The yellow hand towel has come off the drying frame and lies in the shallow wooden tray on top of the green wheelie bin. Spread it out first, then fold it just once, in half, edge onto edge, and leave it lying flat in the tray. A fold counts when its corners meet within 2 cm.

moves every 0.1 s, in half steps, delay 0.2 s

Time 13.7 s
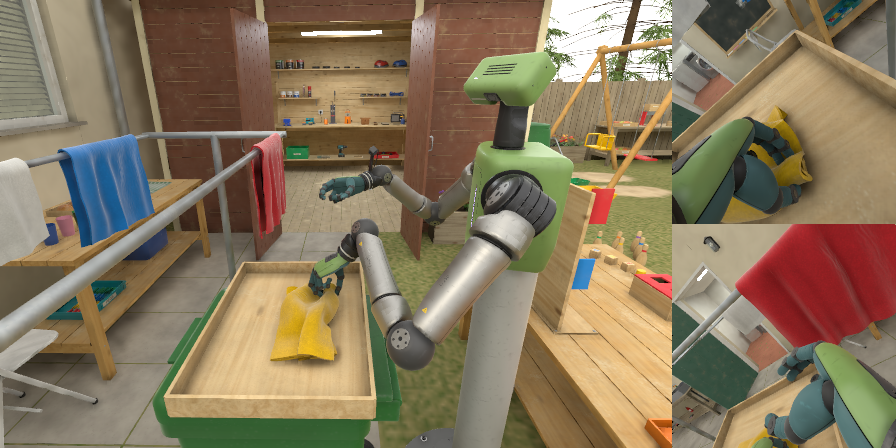C521 R496577518466521408406500534051t515514624i523579625m506580625r490540566l479539560e596618588 L491637472500600500600500500029t514479625i525434626m507434626r490460566l478461559e537619394

Li499505498m500506499
Li499504499m500506500
Lt502496500m500506500
Lm500506499
Li500503499m499508499
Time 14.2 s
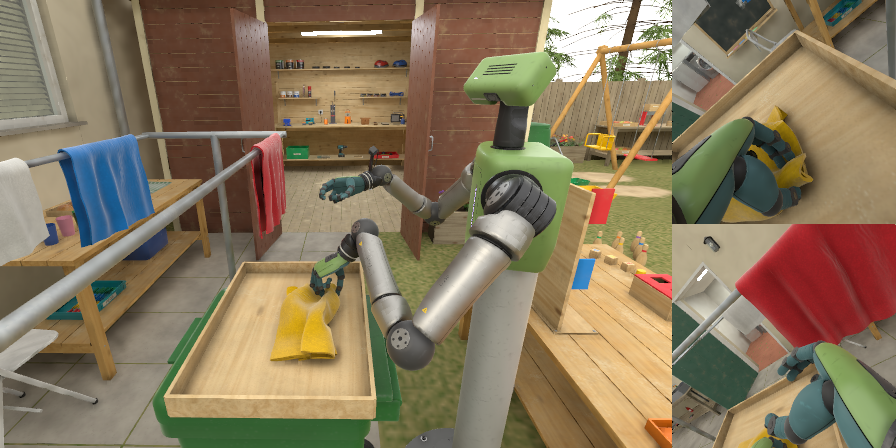C521 R496577518466521408406500534051t515514624i523579625m506580625r490540566l479539560e596618588 L491637472500600500600500500028t513481625i524438626m507439626r490460566l478461559e537619394

Lm499508499
Lm499508499
Lt502489498i499505498m500505497
Lt502481496i498509497m499508495r500499498l501499498
Lt503473494i498512496m499511493r500500497
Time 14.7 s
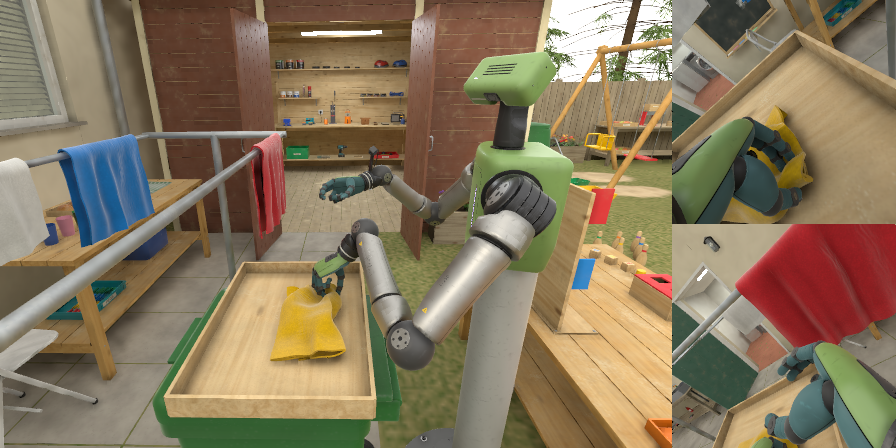C521 R496577518466521408406500534051t515514624i523579625m506580625r490540566l479539560e596618588 L491637472500600500600500500026t514483625i524439626m506444627r490460566l478461559e537619394

Lt503474494m499511494r500500497l501499497
Lt504479495r500500497
Lt505481495i498509498r500500497l500500498
Lt505481494i498509497m499510495r500500497l500500498
Lt505480494i498510497m499511495r500500497l500500498
